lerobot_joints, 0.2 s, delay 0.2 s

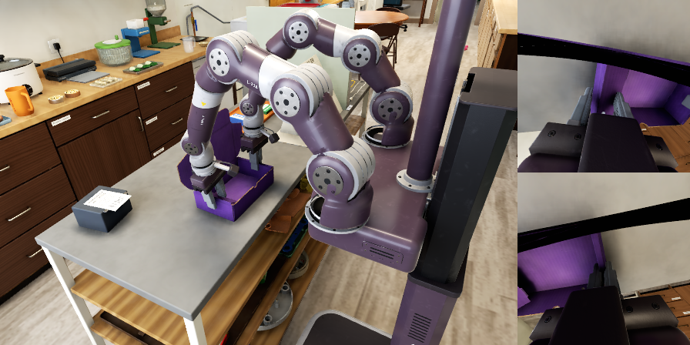R joints -12 35 24 92 -2 29 14, 457 -112 56, -1 -2 -100, 0 -100 2, 8. L joints -4 35 26 93 26 29 -19, 457 111 57, -1 -21 -98, 0 -98 21, 41. Torso joints 760. Base. Camera -114 739 673, 47 -71 -53, -85 -53 -5
{"right_j1.pos": -11.6, "right_j2.pos": 35.3, "right_j3.pos": 24.3, "right_j4.pos": 92.3, "right_j5.pos": -2.3, "right_j6.pos": 28.6, "right_j7.pos": 13.6, "right_grip.pos": 9, "left_j1.pos": -4.4, "left_j2.pos": 34.5, "left_j3.pos": 25.6, "left_j4.pos": 93.1, "left_j5.pos": 26.1, "left_j6.pos": 28.6, "left_j7.pos": -19.0, "left_grip.pos": 43, "t1.pos": 759.6, "forward.pos": 0.0, "left.pos": 0.0, "turn_left.pos": 0.0}

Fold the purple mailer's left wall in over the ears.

{"right_j1.pos": -11.7, "right_j2.pos": 35.3, "right_j3.pos": 24.2, "right_j4.pos": 92.3, "right_j5.pos": -2.7, "right_j6.pos": 28.7, "right_j7.pos": 14.1, "right_grip.pos": 0, "left_j1.pos": -13.2, "left_j2.pos": 41.3, "left_j3.pos": 22.7, "left_j4.pos": 91.5, "left_j5.pos": -8.2, "left_j6.pos": 25.2, "left_j7.pos": 20.5, "left_grip.pos": 41, "t1.pos": 759.6, "forward.pos": 0.0, "left.pos": 0.1, "turn_left.pos": 0.0}
